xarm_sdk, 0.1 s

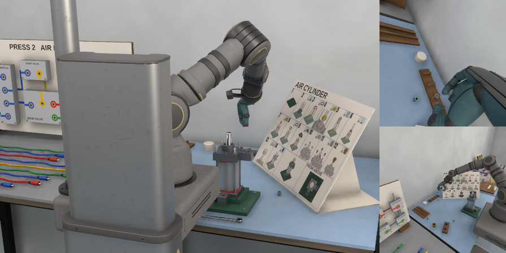R 600 -45 925, -2 1 -100, 89 45 -1, 11, tips 14 23 90, 14 56 91, 5 37 62. Base. Camera -1058 -487 1414, 90 34 -27, 35 -94 -2
arm.set_servo_cartesian([599.9, -45.0, 925.0, -179.3, -0.7, 116.8])
arm.set_gripper_position(116)
arm.move_thumb(14.2, 22.7, 90.2)
arm.move_index(14.4, 56.2, 91.2)
arm.move_middle(5.1, 36.5, 62.1)
base.move(0.0, 0.0, 0.0)

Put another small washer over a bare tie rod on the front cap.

arm.set_servo_cartesian([653.3, -41.6, 897.6, -179.7, 0.2, 99.8])
arm.set_gripper_position(119)
arm.move_index(14.2, 55.8, 91.0)
arm.move_middle(4.7, 36.6, 62.1)
